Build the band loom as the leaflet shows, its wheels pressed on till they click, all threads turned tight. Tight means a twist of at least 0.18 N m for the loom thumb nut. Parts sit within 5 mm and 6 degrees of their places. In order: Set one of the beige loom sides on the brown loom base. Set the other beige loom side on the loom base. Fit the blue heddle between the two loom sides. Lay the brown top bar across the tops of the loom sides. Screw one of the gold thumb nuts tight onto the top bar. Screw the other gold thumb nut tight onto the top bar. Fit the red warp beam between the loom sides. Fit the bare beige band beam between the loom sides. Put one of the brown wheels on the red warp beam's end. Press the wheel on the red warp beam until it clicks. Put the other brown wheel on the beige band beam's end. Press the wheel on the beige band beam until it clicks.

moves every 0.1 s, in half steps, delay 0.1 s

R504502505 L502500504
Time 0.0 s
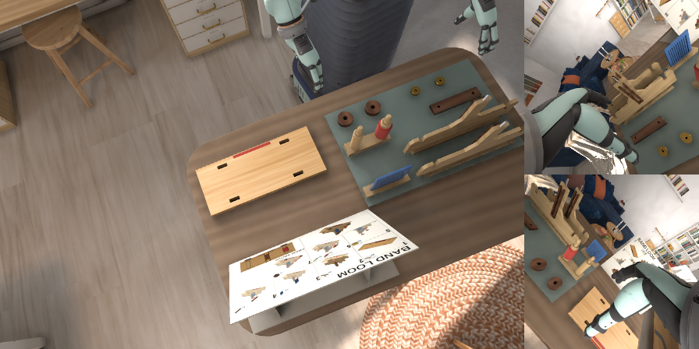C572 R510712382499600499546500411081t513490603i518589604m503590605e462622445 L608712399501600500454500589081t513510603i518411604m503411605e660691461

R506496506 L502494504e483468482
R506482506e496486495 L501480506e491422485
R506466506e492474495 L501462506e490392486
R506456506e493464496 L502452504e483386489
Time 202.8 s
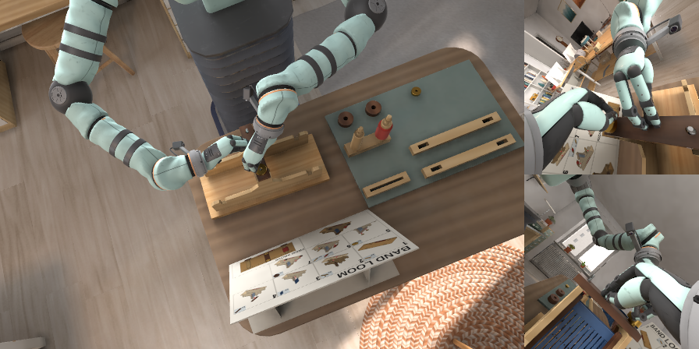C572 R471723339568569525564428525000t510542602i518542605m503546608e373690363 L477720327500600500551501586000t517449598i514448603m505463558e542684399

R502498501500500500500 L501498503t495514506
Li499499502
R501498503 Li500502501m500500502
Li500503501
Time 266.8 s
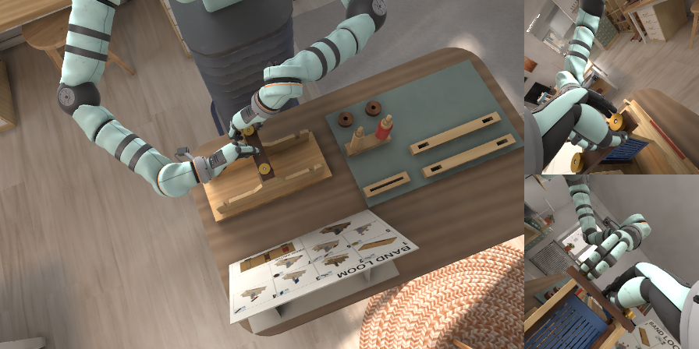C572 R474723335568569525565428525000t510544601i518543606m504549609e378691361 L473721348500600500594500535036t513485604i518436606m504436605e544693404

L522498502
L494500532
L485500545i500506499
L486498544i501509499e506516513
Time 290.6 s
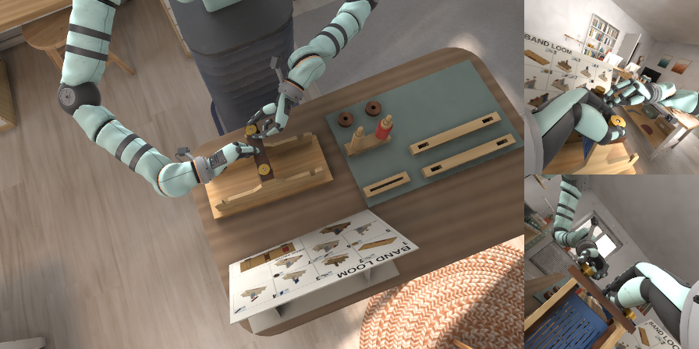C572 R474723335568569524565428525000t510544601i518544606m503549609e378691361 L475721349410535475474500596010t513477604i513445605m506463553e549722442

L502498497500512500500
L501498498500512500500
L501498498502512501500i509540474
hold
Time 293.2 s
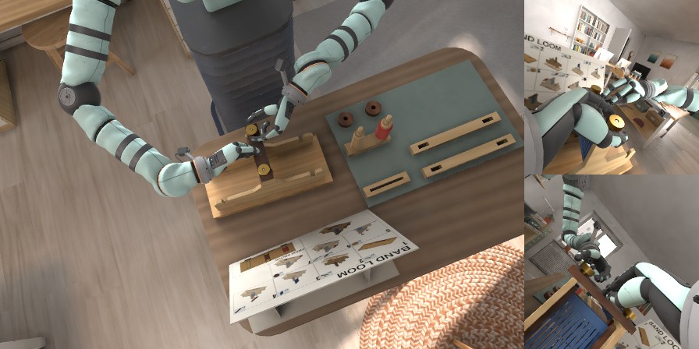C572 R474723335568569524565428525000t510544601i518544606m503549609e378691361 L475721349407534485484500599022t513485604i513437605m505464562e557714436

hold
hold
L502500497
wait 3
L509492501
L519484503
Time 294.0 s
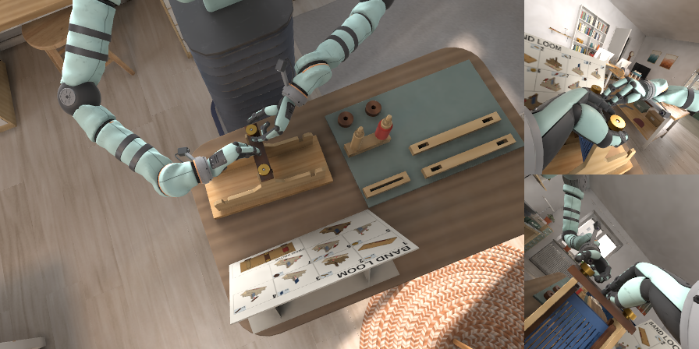C572 R474723335568569524565428525000t510544601i518544606m503549609e378691361 L475721349407534485484500599022t513485604i513437605m505464562e557714436

L531476503
L537470505
L533474504
L522480502
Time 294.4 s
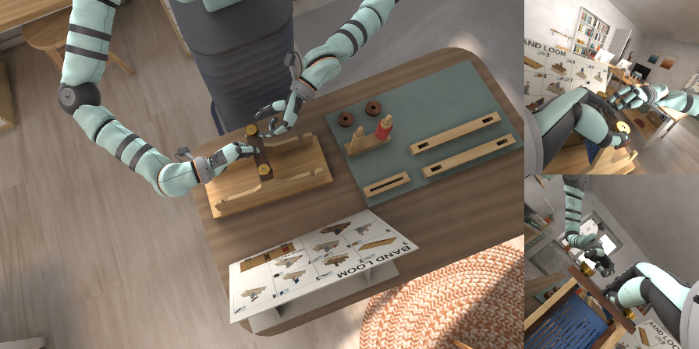C572 R474723335568569524565428525000t510544601i518544606m503549609e378691361 L481716350407534485484500599022t513485604i513437605m505464562e563710437

L513488499
hold
hold
hold
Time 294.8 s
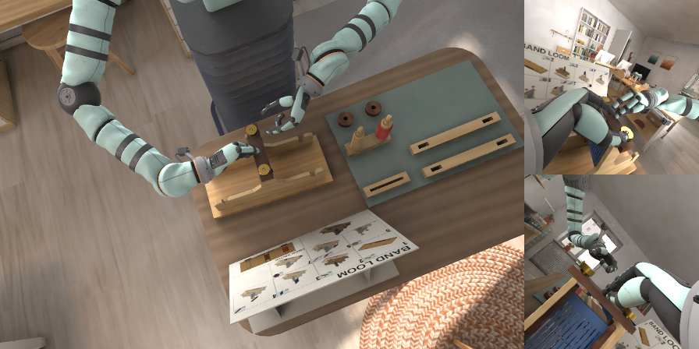C572 R474723335568569524565428525000t510544601i518544606m503549609e378691361 L484714350407534485484500599022t513485604i513437605m505464562e566707438

Lt500501501i500499501
Lt500506501i501493501m500499509
Lt500515501i502484501m499488529
Lt500522499i504481500m498469540
Lt500521498i504481498m499451533
Lm500461517
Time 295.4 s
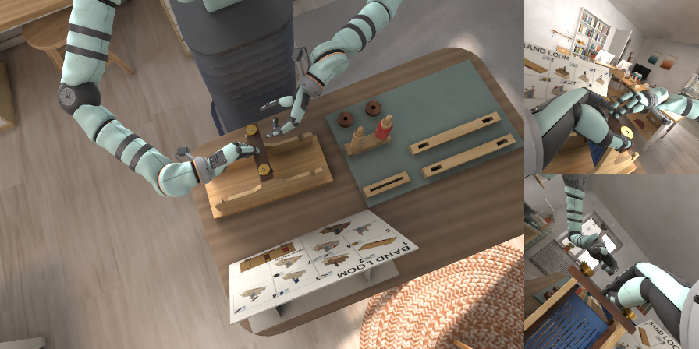C572 R474723335568569524565428525000t510544601i518544606m503549609e378691361 L484714350407534485484500599046t513497606i515422607m504456589e566707438

Lm500472503
hold
hold
hold
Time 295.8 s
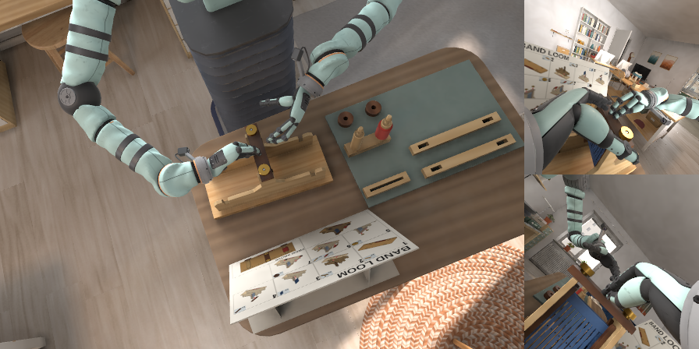C572 R474723335568569524565428525000t510544601i518544606m503549609e378691361 L484714350407534485484500599081t513510603i517411604m503413605e566707438

L517500504t500491501i500505501m500507500
R502520501502498504500 L537500509498498499500i500511501m500513500e530478517
R502520501 L563500517498496499500t500492501i500512501
L589502521501494498500t500494500i500505500m500505500
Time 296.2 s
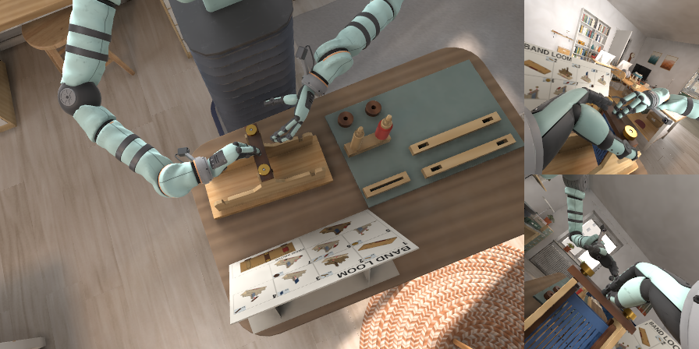C572 R474723335568569525565428525000t510544601i518544606m503549609e379691361 L488714352408535484483501599075t513504604i517416605m503417605e569705440

L606504528499494497500t500495500i500503500m500503500
L614506530499494497500t500488501i500505500m500504500
R501514503 L616512530499492497500t500498500i500501500m500501500
R499508502500502504500 L620516527499490497500i500501500
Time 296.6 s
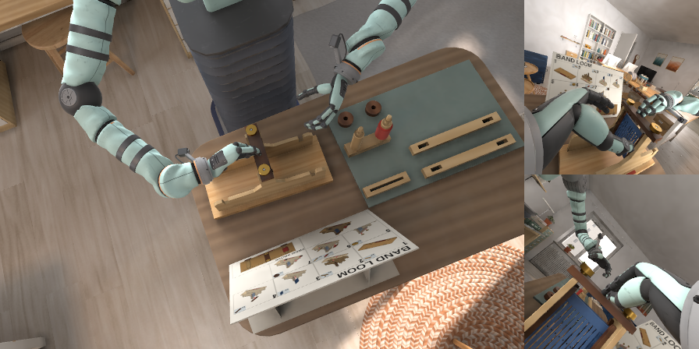C572 R474723335568569526565428525000t510544601i518544606m503549609e379691361 L510715358409536479479501598060t513497605i517424606m503424605e584687449

R499494502 L625518528499488497500i500499500m500499500
R494476501 L617522532499490497500
R480458501499502502500 L612530534499490497500
R463450505499504502500t503499501i500498500m500496497 L610536535499488497500
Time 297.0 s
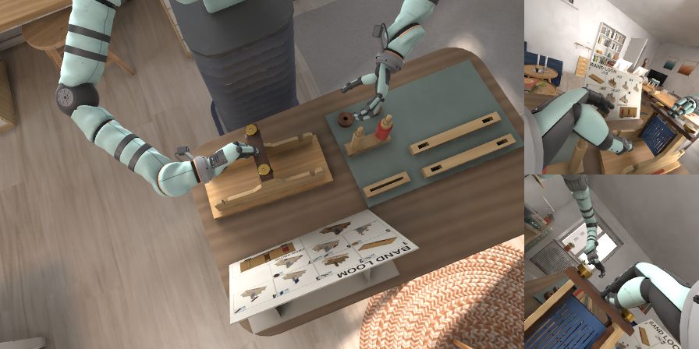C572 R474721334567570525566429524000t510540602i518540605m504544608e377689361 L538720363412537471470503595060t513497604i517425606m503424605e591663453

R438454503500506500500t503500500 L609544534499486497500
R416462501t503501500m500496497 L605552529498484499500
R400476497500504500500 L599562523499484502500
R390492494500504500500t504503500i499497499m500495497 L587570516501484503500
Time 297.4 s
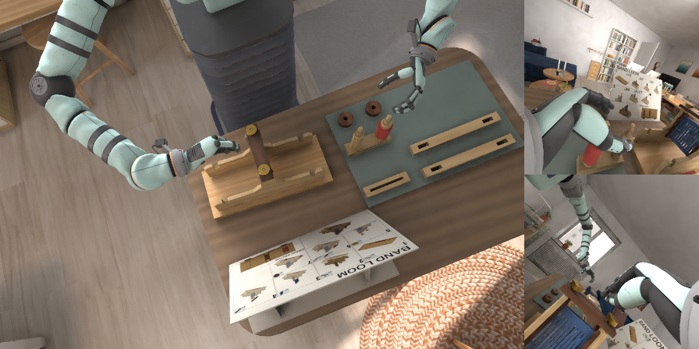C572 R461712334567571522567430522000t510540602i518539605m503544607e365682364 L563730370416538461460504592060t513497604i517425606m503424605e591663458

R387500491501502498500 L563578505502486504500
R387504491501502498500t503500500i499499499 L535580494502488504500
R389508491t503496501i500501500m501497498 L505566482502490504500
R389512491 L482548476502494504500
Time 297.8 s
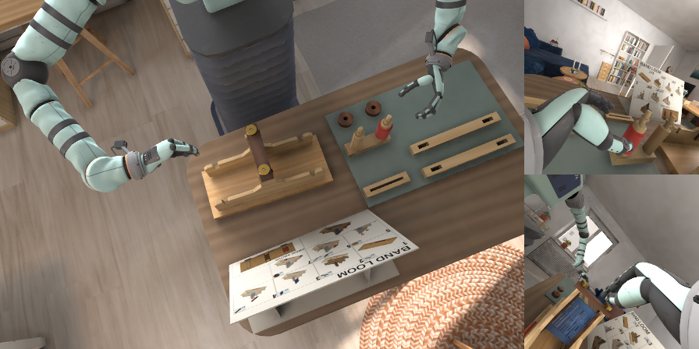C572 R437711332568571520568429520000t510541603i518540605m503544607e352676373 L579747372419535454451502587060t513497604i517425606m503424605e589676454

R389514491500500500500t503498500i501501500 L476530482
R392514490t502499500 L479512489500498500500
R403514492 L487502494
R419514493
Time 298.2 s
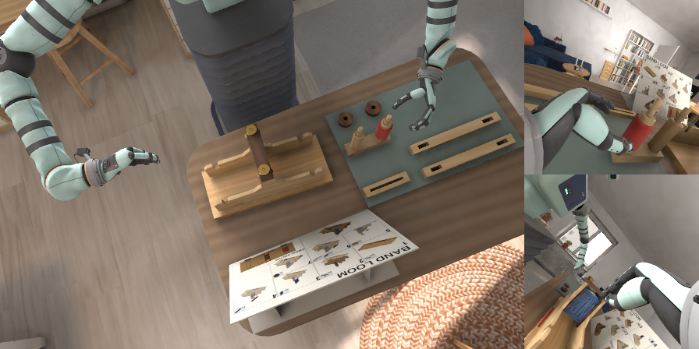C572 R413714330568571519568429520000t510539602i518539604m503544606e347673377 L575754367419534452449500586060t513497604i517425606m503424605e586683450

R444510495i501502501m500497499
R468504498
R486502500
L501498503
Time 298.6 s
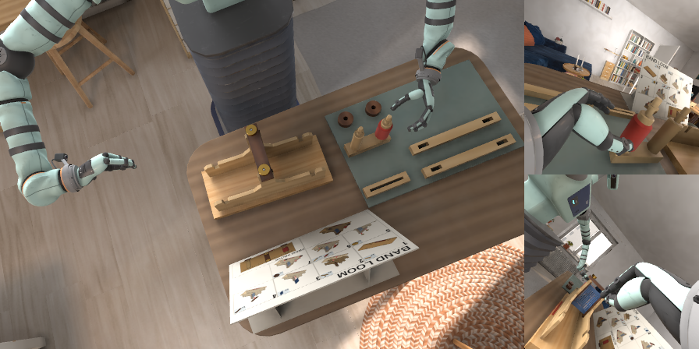C572 R400717328568571519568429520000t510539602i519540605m503544607e346673378 L574754367419534452449500586060t513497604i517425606m503424605e586683450

Rt501499500
hold
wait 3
L500498504
hold
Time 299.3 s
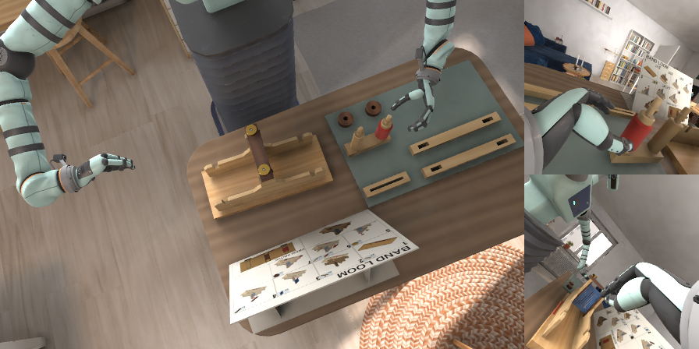C572 R399717328568571520568429520000t510539602i519540605m503544607e347673378 L574754367419534452449500586060t513497604i517425606m503424605e586683450

hold
hold
L493500500t500499500i500499500
L482504498t500489500i500505500m500503500
L472508492t500497500i500501500m500502500
